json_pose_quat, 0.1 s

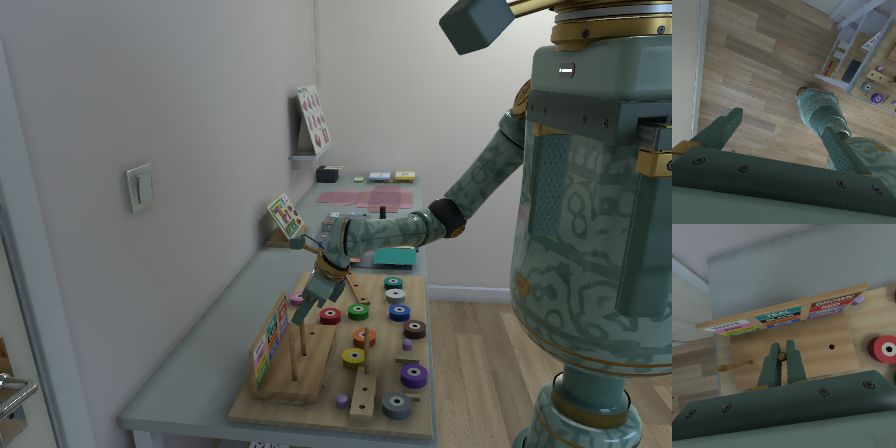R 542 -137 126, 52 -7 -85, -14 -99 0, 9. L 292 450 500, 0 0 -100, 0 -100 0, 110. Base. Camera 441 725 611, 2 -95 -31, -100 -1 -3
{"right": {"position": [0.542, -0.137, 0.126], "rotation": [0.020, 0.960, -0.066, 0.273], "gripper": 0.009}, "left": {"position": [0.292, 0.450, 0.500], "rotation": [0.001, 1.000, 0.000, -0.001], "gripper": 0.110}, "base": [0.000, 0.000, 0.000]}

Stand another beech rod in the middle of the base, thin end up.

{"right": {"position": [0.541, -0.137, 0.120], "gripper": 0.000}, "left": {"position": [0.292, 0.449, 0.500]}}
